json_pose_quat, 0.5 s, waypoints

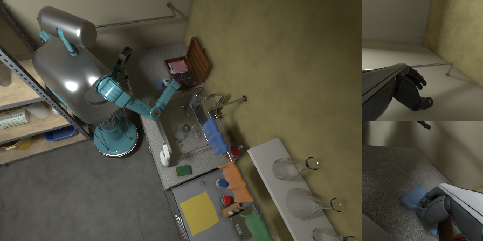R 475 -240 16, 1 2 -100, 47 88 2, 0, tips 17 44 121, 23 58 125, 4 53 122. L 427 97 191, 97 21 -11, -11 -2 -99, 34, tips 15 -22 124, 21 -71 126, 4 -71 126. Base. Camera -204 -741 1278, 39 15 -91, 64 -76 15
{"right": {"position": [0.475, -0.240, 0.016], "rotation": [0.001, 0.242, 0.970, 0.011], "gripper": 0.000, "thumb": [0.017, 0.044, 0.121], "index": [0.023, 0.058, 0.125], "middle": [0.004, 0.053, 0.122]}, "left": {"position": [0.427, 0.097, 0.191], "rotation": [0.520, -0.577, 0.470, -0.419], "gripper": 0.034, "thumb": [0.015, -0.022, 0.124], "index": [0.021, -0.071, 0.126], "middle": [0.004, -0.071, 0.126]}, "base": [0.000, 0.000, 0.000]}

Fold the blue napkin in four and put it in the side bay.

{"right": {"position": [0.476, -0.238, 0.022], "thumb": [0.018, 0.061, 0.114], "index": [0.020, 0.040, 0.118], "middle": [0.005, 0.048, 0.120]}, "left": {"thumb": [0.015, -0.023, 0.124], "middle": [0.004, -0.070, 0.126]}}
